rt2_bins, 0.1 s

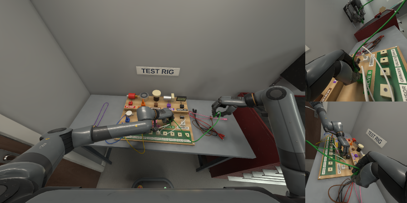R 438 -344 191, -9 22 -97, 64 76 11, 3, tips 16 36 123, 24 57 125, 6 53 124, -14 43 56. L 474 -109 57, 7 -31 -95, -48 82 -30, 3, tips 17 -40 122, 25 -60 125, 6 -58 125, -14 -43 56. Base. Head 0 49. Camera 124 1 644, 66 0 -75, 0 -100 0

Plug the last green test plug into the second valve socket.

0 128 128 128 128 128 128 255 128 128 128 128 128 128 128 128 128 128 128 128 129 126 140 125 125 127 255 128 128 128 128 128 128 128 128 128 128 128 128 128 128 128 128 128
